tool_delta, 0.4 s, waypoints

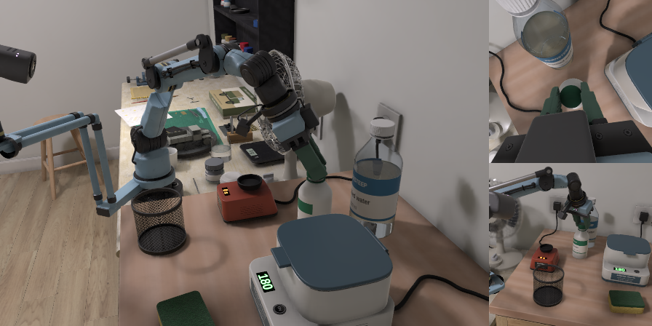R 124 366 705, 50 86 -6, -12 0 -99, 34. Camera 519, -2 45 89, 100 3 0

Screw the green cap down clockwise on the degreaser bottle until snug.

R498502506468499556466
